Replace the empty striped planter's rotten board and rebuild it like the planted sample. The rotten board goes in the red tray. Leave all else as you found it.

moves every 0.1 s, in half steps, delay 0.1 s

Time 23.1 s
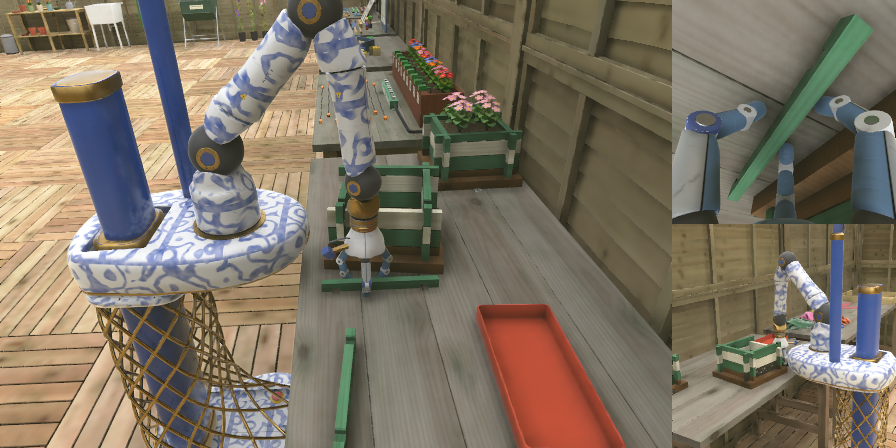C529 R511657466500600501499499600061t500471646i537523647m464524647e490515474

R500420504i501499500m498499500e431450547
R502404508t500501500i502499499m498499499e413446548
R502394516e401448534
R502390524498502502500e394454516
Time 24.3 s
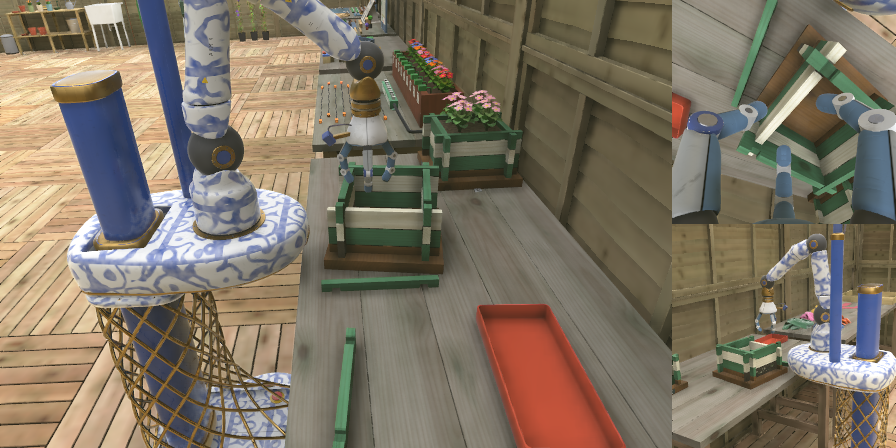C529 R515603493500600499504501600063t500472647i539523646m461522647e448497482

R518490614502506500500
R516504614502506500500
R516514614502506500500
R516524610502506500500
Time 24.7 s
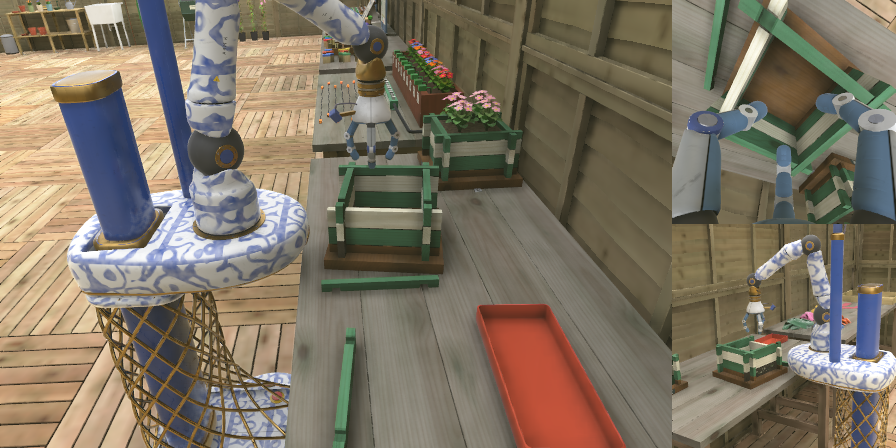C529 R519602519500600499509501600063t500472647i539523646m461522647e455499490

R516532604502506500500
R514540594502506500500
R511542578
R507536554502502500500
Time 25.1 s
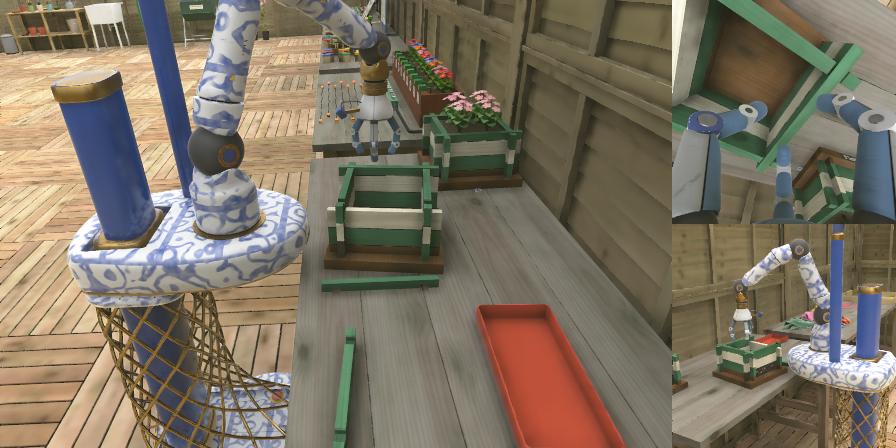C529 R521609537499600499513501599063t500472647i539523646m461522647e464504502

R505530532
R502518514
hold
hold
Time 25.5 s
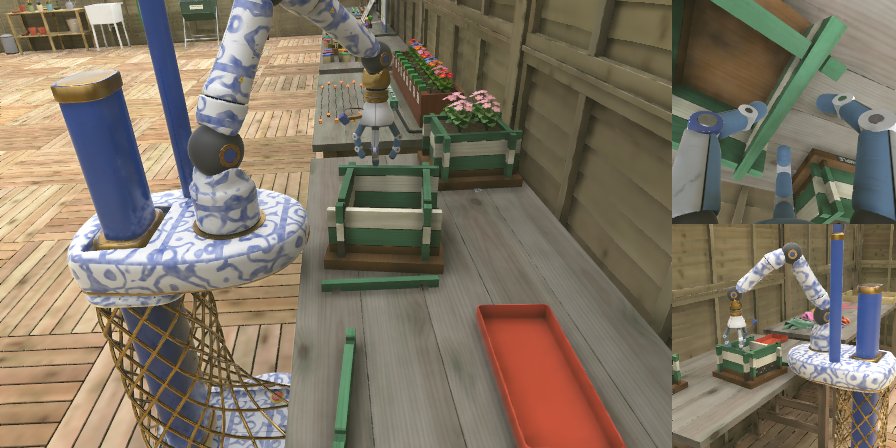C529 R522614543499600499514501599063t500472647i539523646m461522647e467506505

hold
hold
R498512498500502498500
R496522496
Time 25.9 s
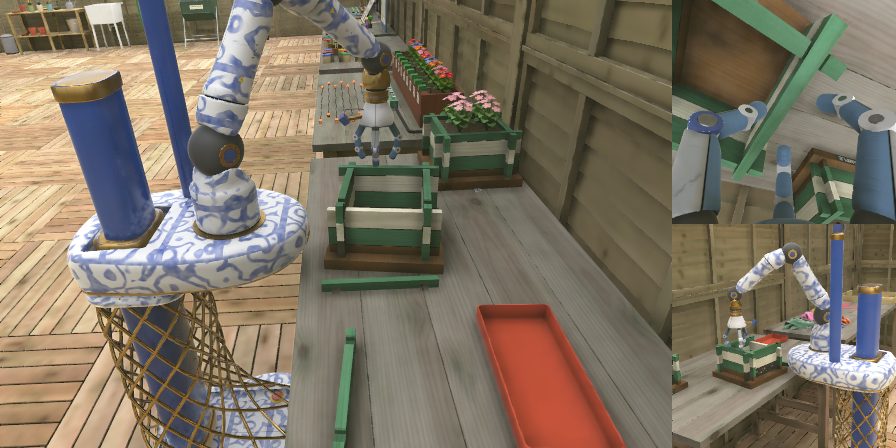C529 R522614543500600500514500599063t500472647i539523646m461522647e467506505

R496526496e502506512
R498524496
R500524496
R500522494
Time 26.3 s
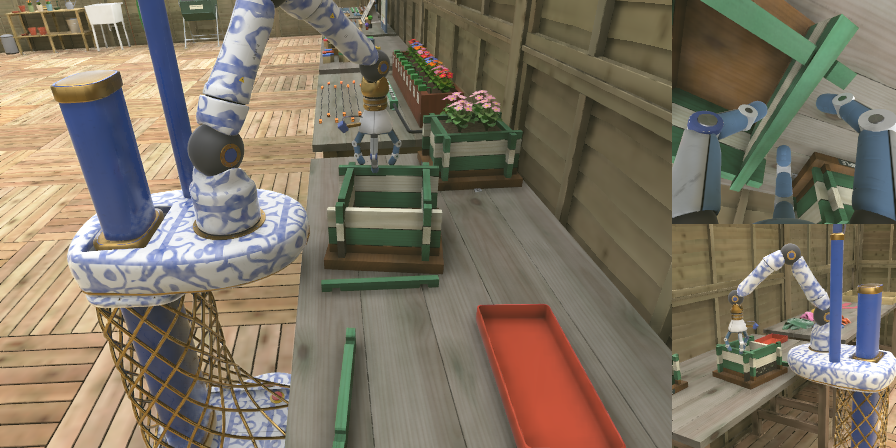C529 R521619542500600500514500599063t500472647i539523646m461522647e468508507

R500514496
hold
hold
Rt500507501i494496500m507496500
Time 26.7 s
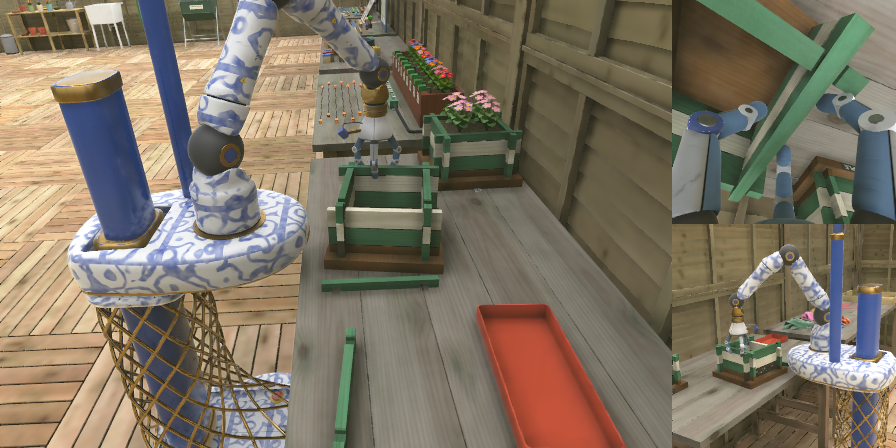C529 R521622542500600500514500599063t500472647i539523646m461522647e469508508

Rt500505502i495497501m506497501
Rt500505502i495497501m506497501
Rt500505501i495497501m506497500
Rt500507500i494496500m507496500
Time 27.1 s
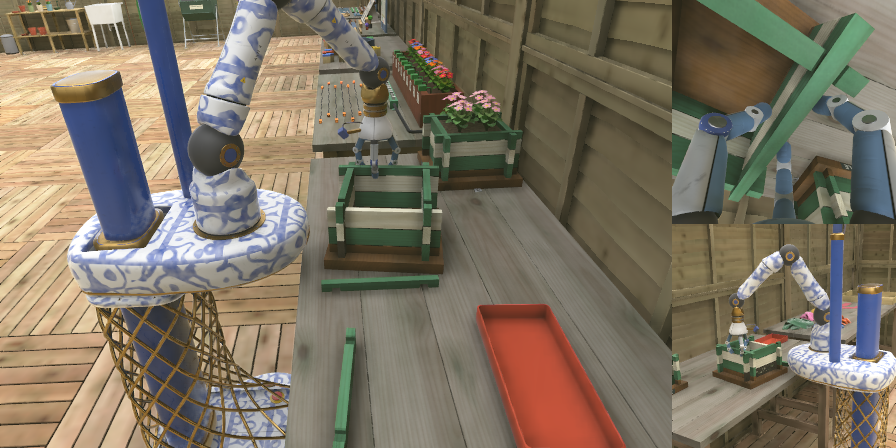C529 R521622542500600500514500599049t500478649i533519647m468519647e469508508

Rt500509499i493496500m507496500
Rt500509498i493496499m507496499
Rt500507498i493496499m507496499
Rt500508497m507495498
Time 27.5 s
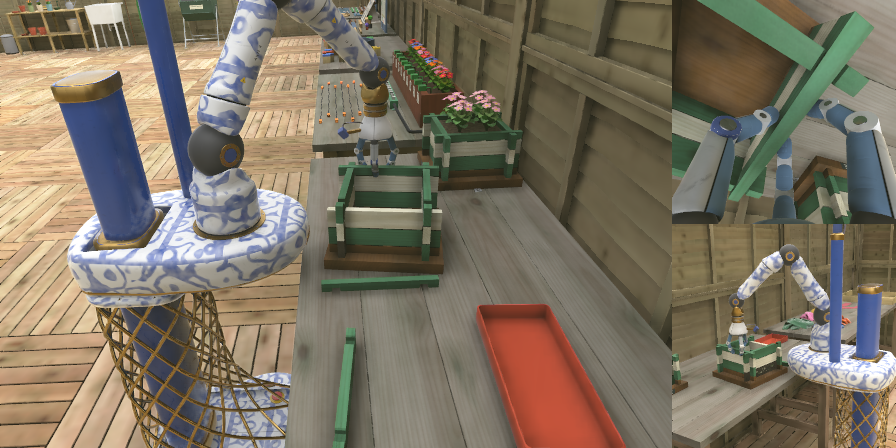C529 R521622542500600500514500599033t500486648i526516647m475516647e469508508

Rt500511496i494495499m507494498
Ri495494499m506492497
Rt500511496i495493499m505490497
R500498500t500512495i496491498m504489497
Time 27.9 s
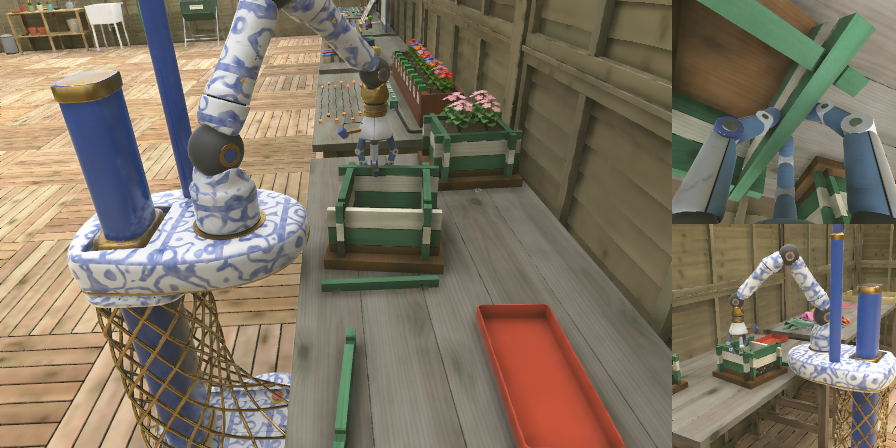C529 R521622542500600500514500599028t500487648i523515647m478515646e469508508

R500486500t500514494i497489498
R500470500
R500456498
R498448500
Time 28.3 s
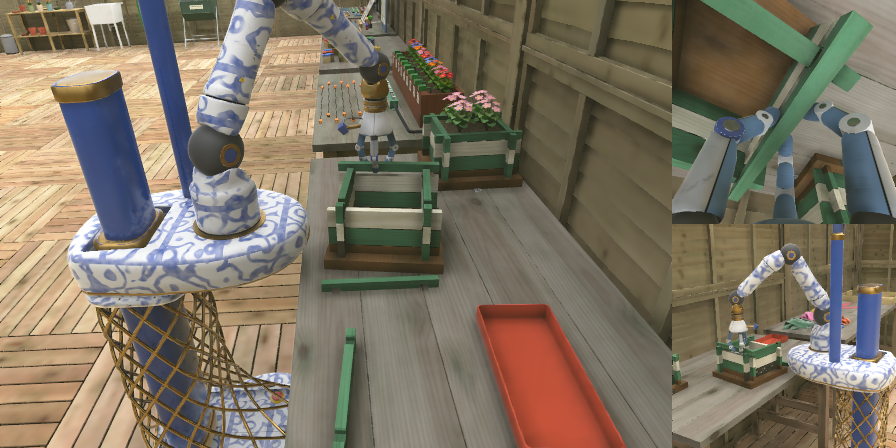C529 R521615542500600500514500599028t500487649i523514647m479515646e466506506

R496436502500504500500
R492420504500510500500
R480410508500520500500
R468410513500528500500
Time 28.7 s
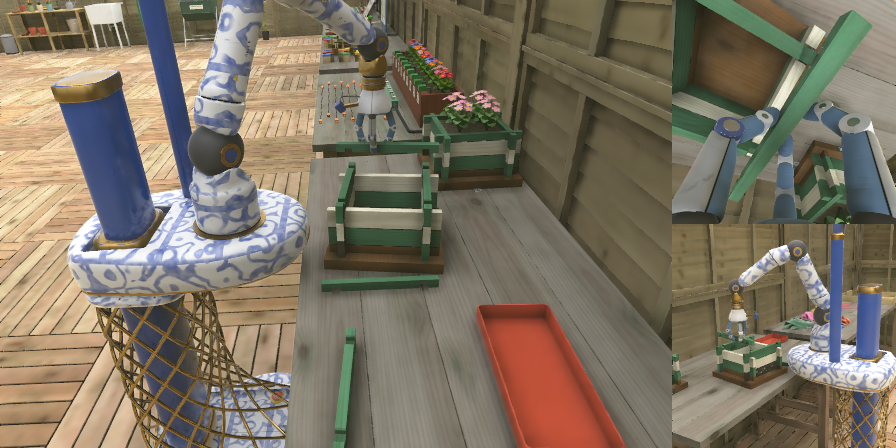C529 R519601542500600500522500598028t500487649i523514647m479515646e460502500

R464424517500534500500
R460442517500538502500
R460464517500540502500
R460478517500540500500
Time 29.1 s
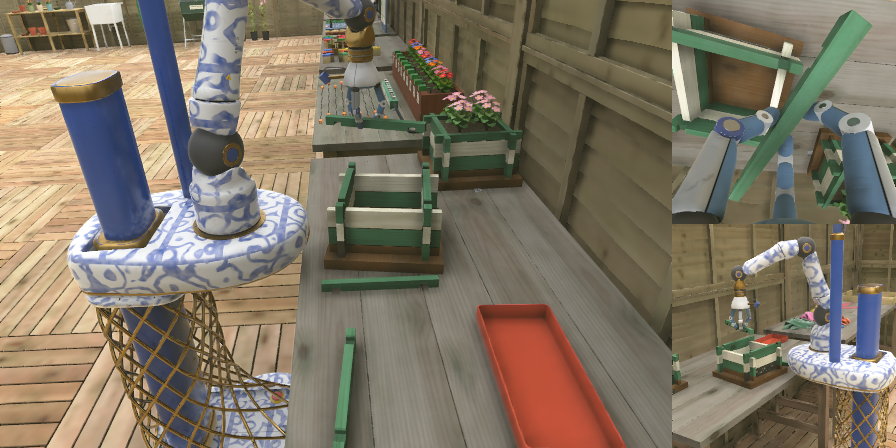C529 R511588546500600500547500588028t500487649i523514647m479515646e453500496

R458490517500538500500
R458498517500538500500
R460508517500540500500
R460516517500540502500
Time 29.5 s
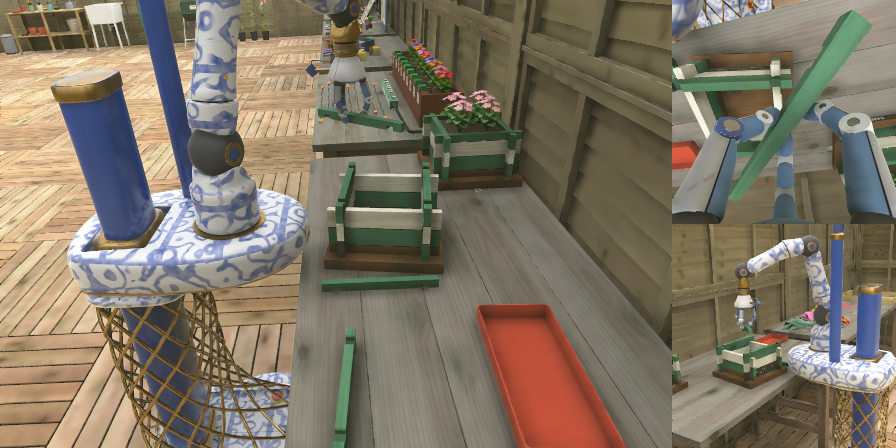C529 R503588549501600500570500572028t500487649i523514647m479515646e449499494

R460524517500538502500
R458532517500540500500
R458542517500540500500
R458550517500540500500
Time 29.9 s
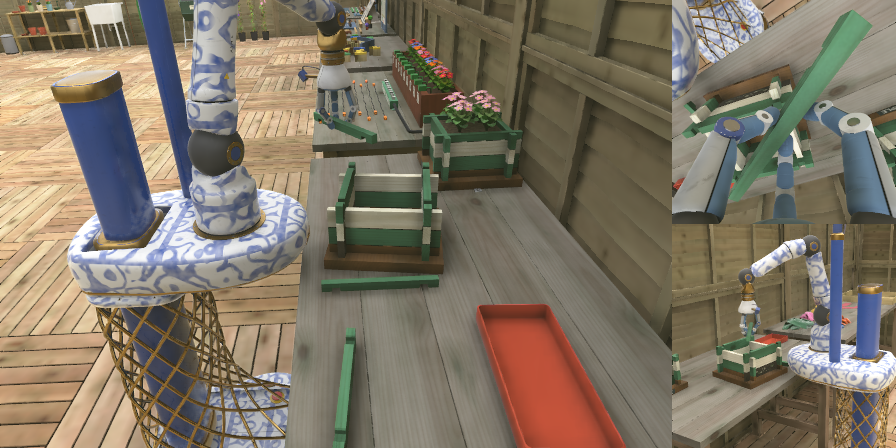C529 R494594553500600499587500549028t500487649i523514647m479515646e448499495

R460564517500538500500
R460576517500538500500
R460590515502536500500
R464600515502534500500e507518554
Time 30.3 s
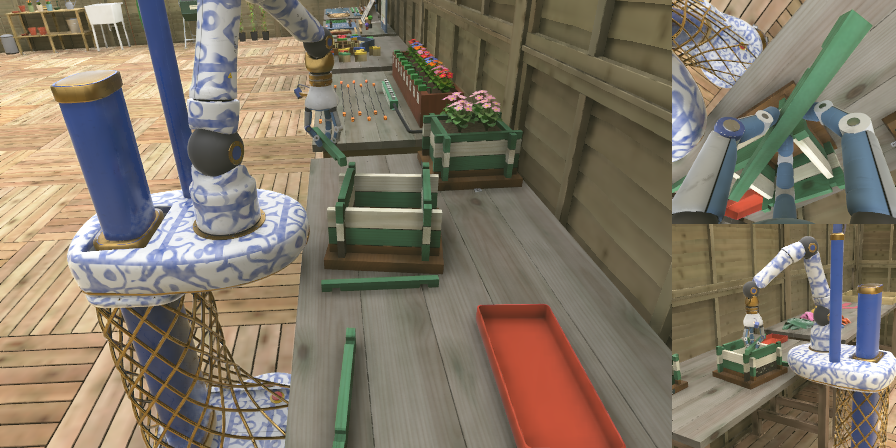C529 R486610556500600499597500523028t500487649i523514647m479515646e449501502

R470606511502528500500
R476608508500522500500
R482608506500518500500
R486608504502514500500
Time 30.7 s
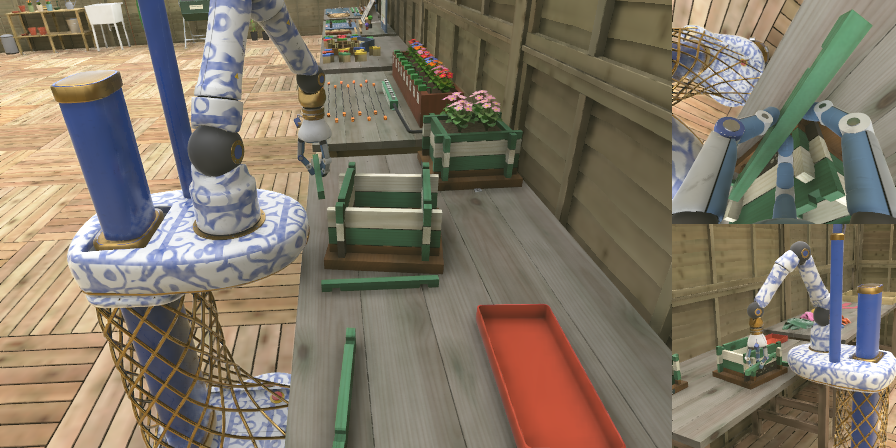C529 R480636559500600499600500504028t500487649i523514647m479515646e453507517

R490602502502508500500
R494594502502504500500
R498576502
R498558500500502500500
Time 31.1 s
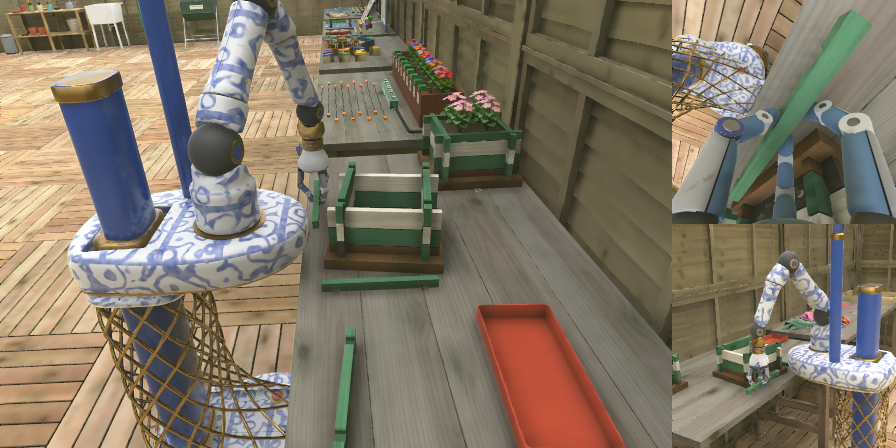C529 R479654559500600499600500501028t500487649i523514647m479515646e459517530

R498540498
R500526498
R500512500
R500506500t500504497i500499499m498498500
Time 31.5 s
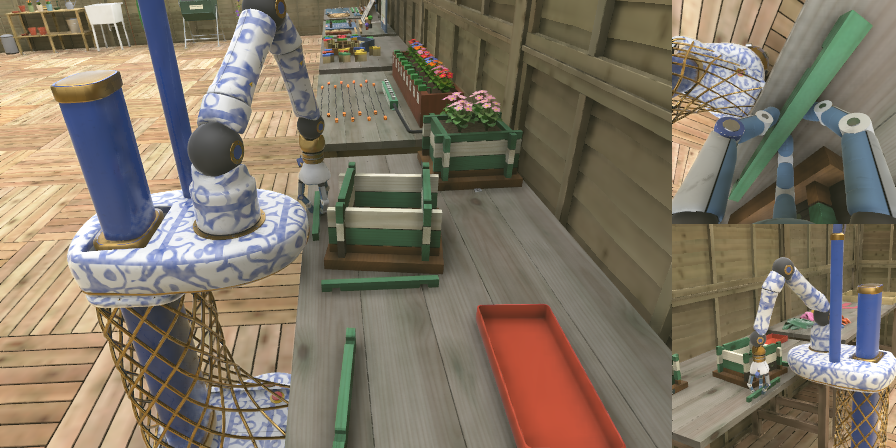C529 R479658559500600499600500500028t500487648i523514647m479515646e461521533

Rt500507495i501498498m496497500
Rt500510494m495495500
Rt500496498i506503500m492501500
Ri508504501m493502500
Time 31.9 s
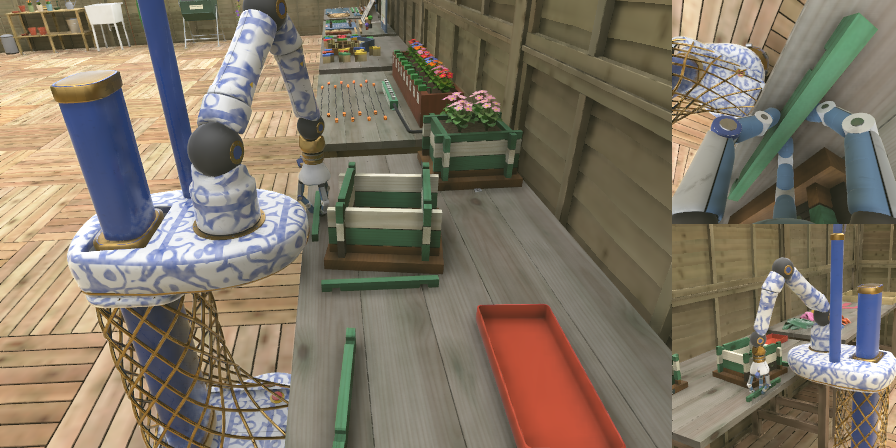C529 R479659559500600499600500500032t500485646i524517646m475516646e461522533

Rt500495498i510504502m492503500
Rt500495498i510504502m492506501
Rt500491501i510504502m492508502
Rt500488503i510505502m493509501
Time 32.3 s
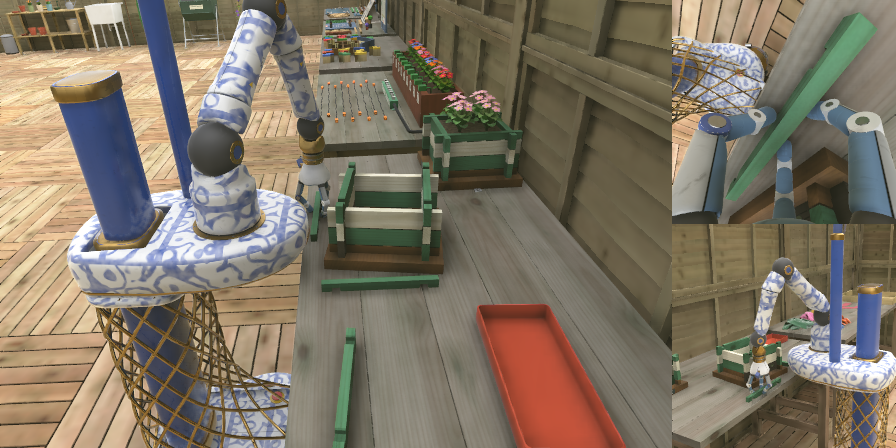C529 R479659559500600500600500500044t500479644i528518646m469519646e461521533

Ri510505502m493510501
hold
hold
hold
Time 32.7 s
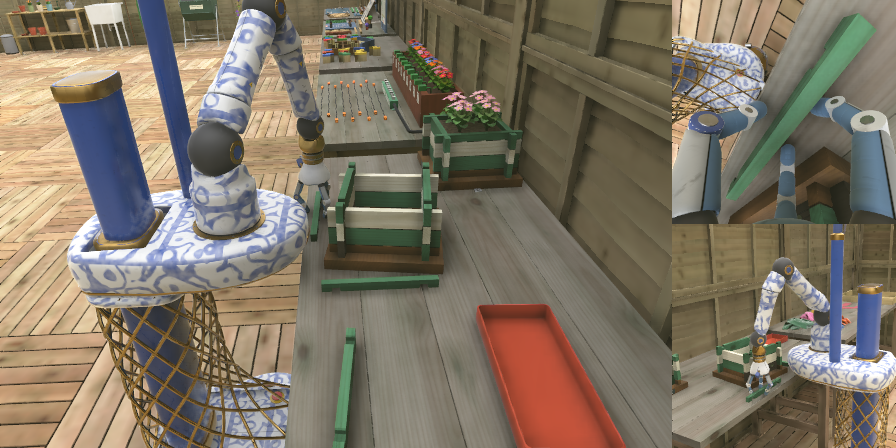C529 R479659559500600500600500500059t500471647i533520647m464527647e461521533

hold
R502488500
R502470500
R502448498i502502499m500495499
R502428496t500501500i501501499
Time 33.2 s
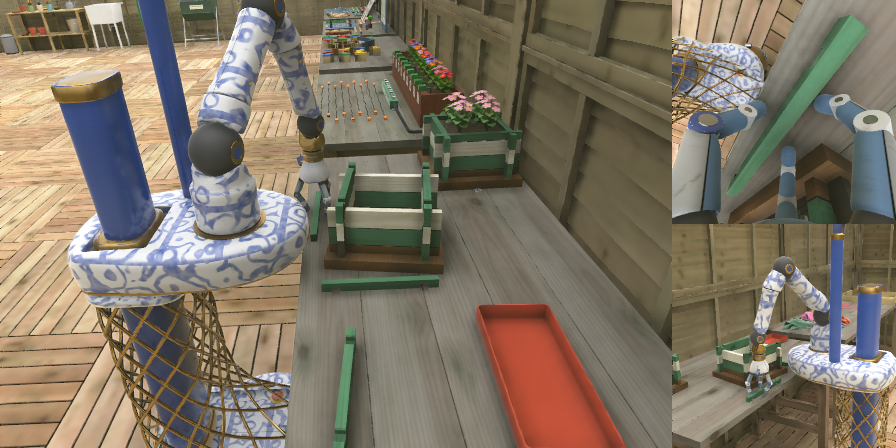C529 R479655559500600500600500500065t500470647i538523648m462529647e459518530

R508414488t500501499i501500499m499495499
R516406478500502500500m499497500
R523404466500504500500
R527408457500506500500
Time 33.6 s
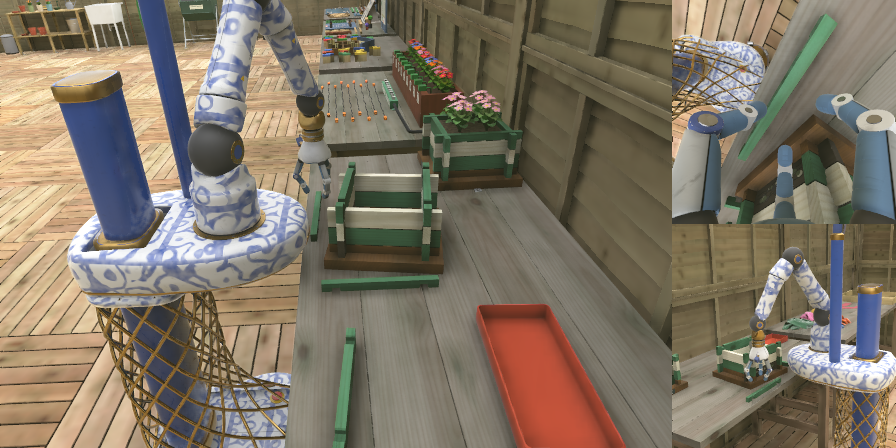C529 R481637556500600500600500500063t500471647i538523647m461523647e453507515

R533416449498506500500
R539424441498506500500
R545432433498508500500
R549440427498510500500
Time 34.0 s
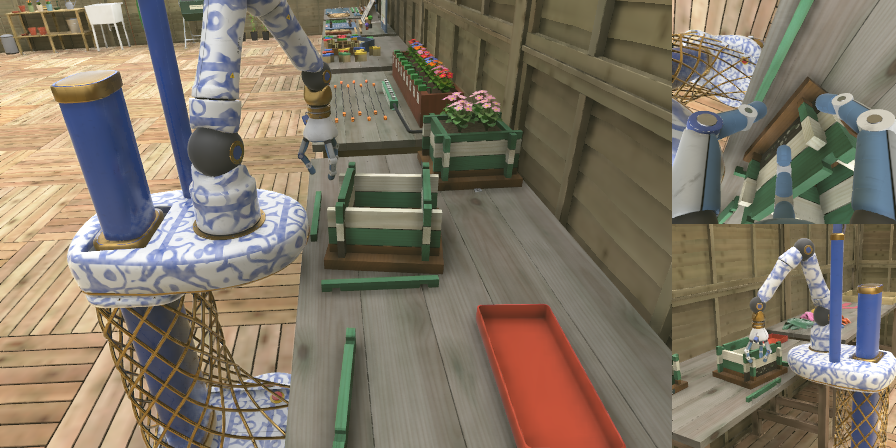C529 R488620545500600501600500495063t500471646i539523647m461522647e450500499

R551454425498510500500
R551466425498508500500
R545484433498506500500
R535502445500506500500
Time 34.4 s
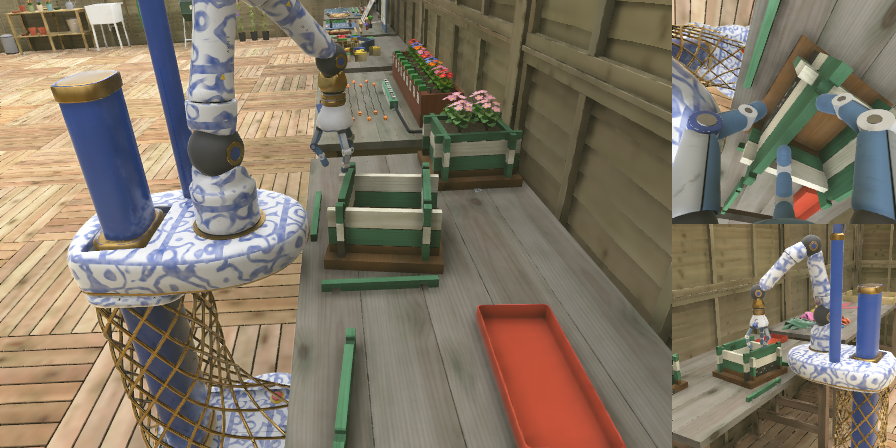C529 R498611530500600501599500489063t500471646i539523647m461522647e448498490

R523516466
R512522482498502500500
R504516492
hold
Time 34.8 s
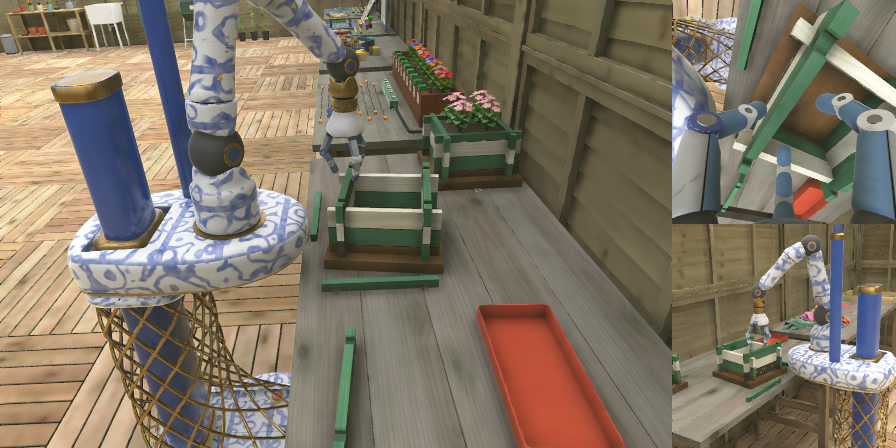C529 R503614523499600500599501487063t500471646i539523647m461522647e450498491

hold
hold
R500512502500502500500
R500524500
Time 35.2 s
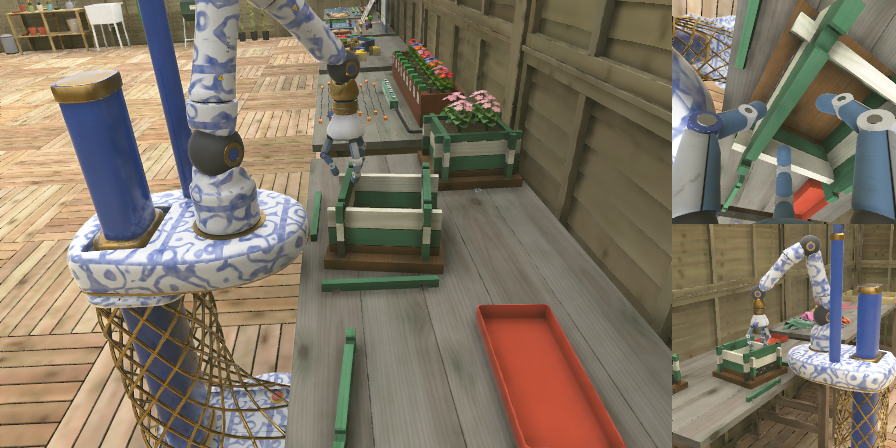C529 R502615523500600500599500486063t500471646i539523647m461522647e451499492

R500534500
R498536500500500498500
R494534500
R494526500
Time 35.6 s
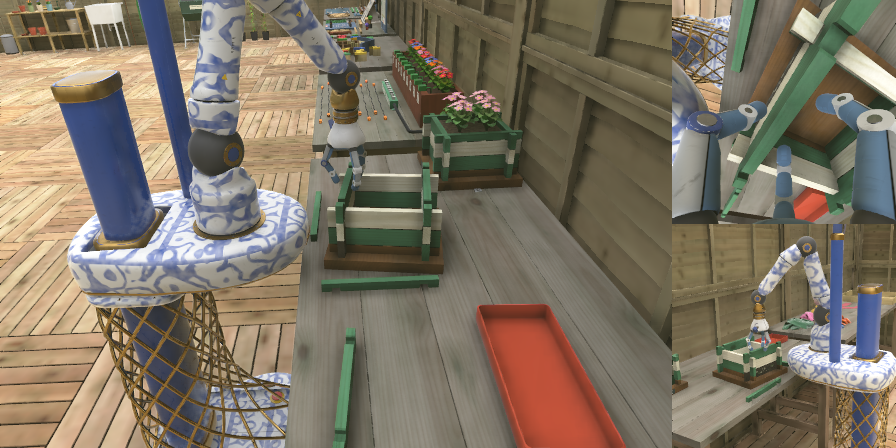C529 R502621523500600500599500486063t500471646i539523647m461522647e454500496

R496514500
hold
hold
hold
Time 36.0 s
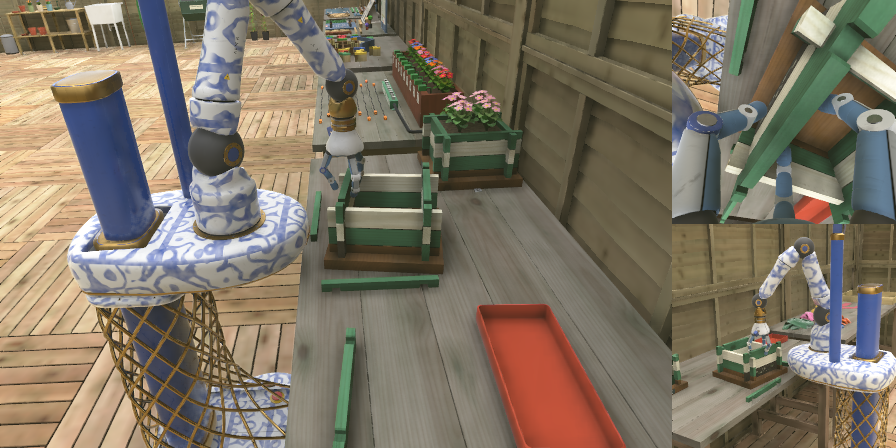C529 R502624523500600500599500486063t500471646i539523647m461522647e455500497

Rt500505502i494496501m506496501
hold
Rt500505501i494496500m506496500
Rt500506501i493496500m507496500
Rt500507500i493496499m507496499
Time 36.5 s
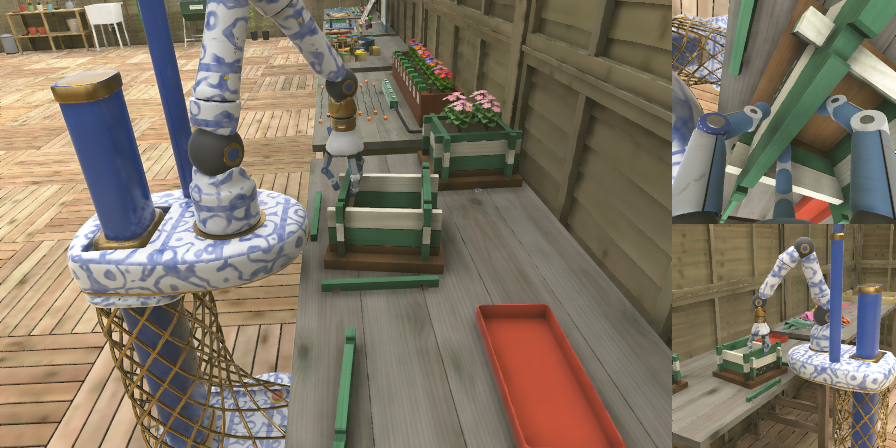C529 R502624523500600500599500486048t500477648i532519647m468518647e455500497

Rt500507500i493496500m507496500
Rt500509498i493496499m507496499
Rt500508498m506496499
Rt500507498i495497499m507496499
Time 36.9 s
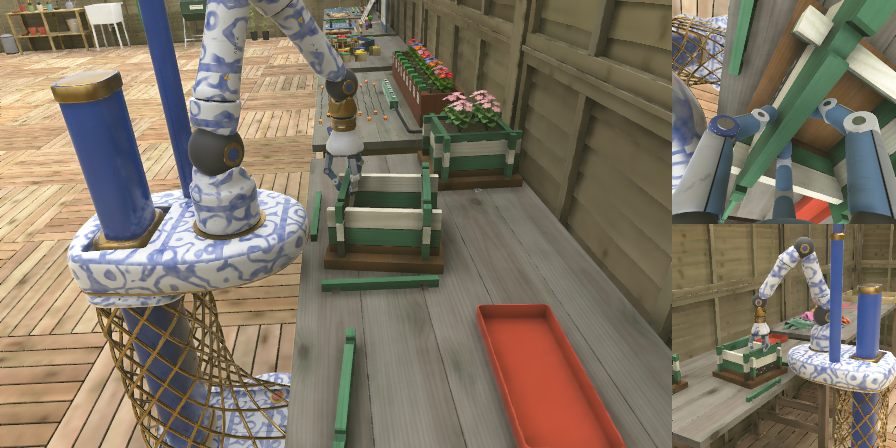C529 R502624523500600500599500486032t500485648i525515647m475515647e455500497

Rt500510497i495495499m506495499
Rt500511496i494493498m506493498
Rt500512496i495491498m504492498
R500498500t500513494i496490497m503490497
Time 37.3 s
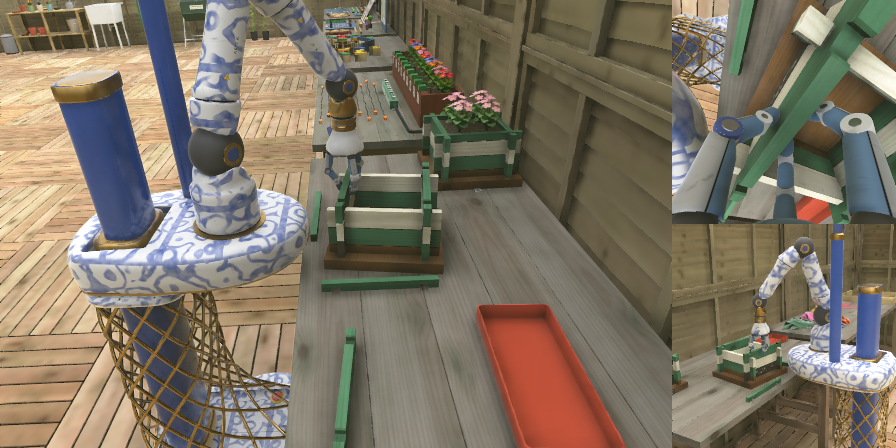C529 R502624523500600500599500486028t500487648i522515647m478515647e455500497

R500484500t500515493i497489497
R500470500
R500456500
R502450504
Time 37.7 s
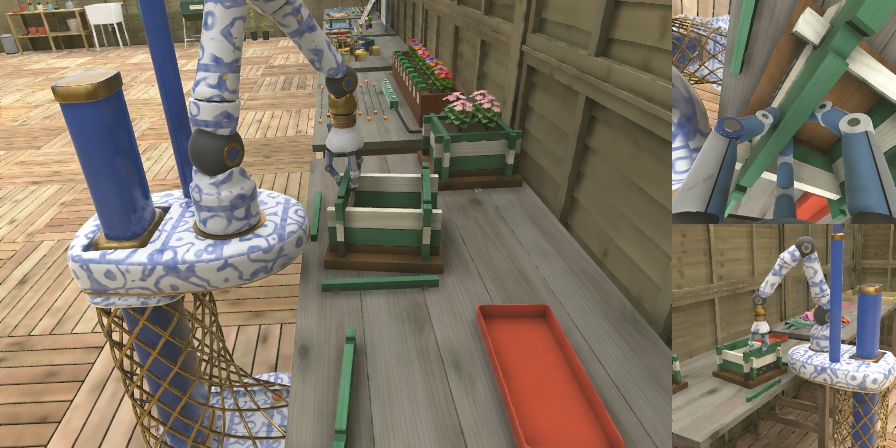C529 R502619523500600500599500486027t500487649i522514647m478515647e452499493

R510440520
R519434538500498500500
R529440561500496500500
R540452581500496502500
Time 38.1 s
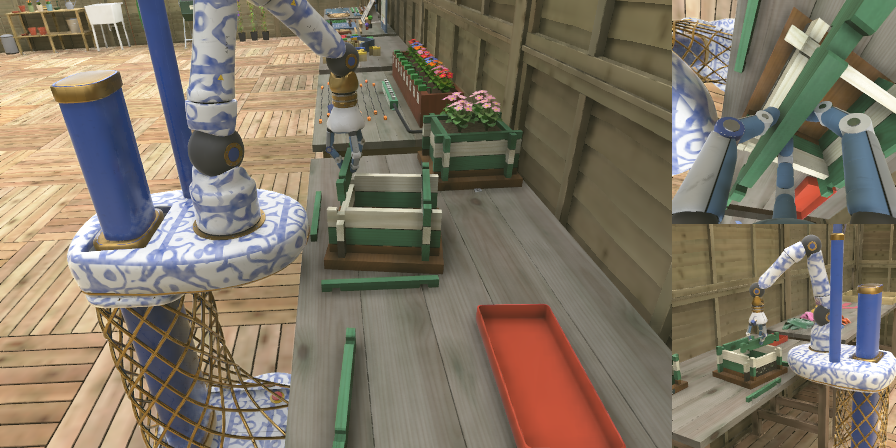C529 R504607528501600500599499487027t500487649i522514647m478515647e450498492

R546468595500496502500
R548482599500494500500e535526573
R550496601500494498500
R548506601502494498500
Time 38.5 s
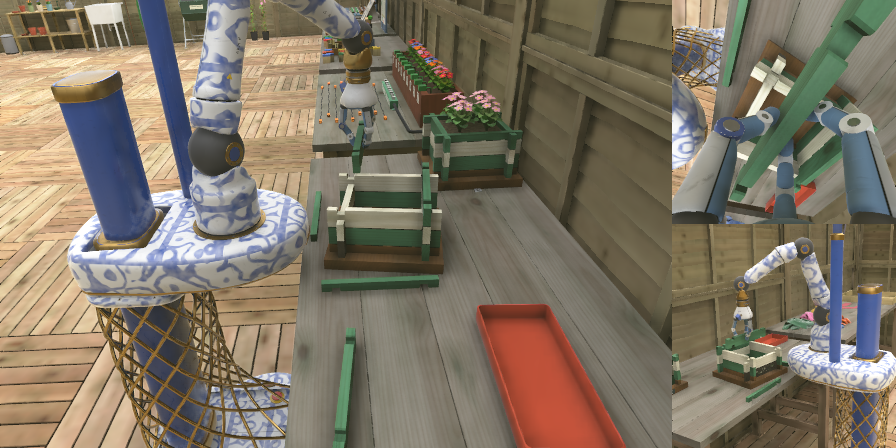C529 R515601551500600499600500491027t500487649i522514647m478515647e457504506

R550518601502494500500
R548526599502494500500
R548536595502494498500
R546546591502494498500
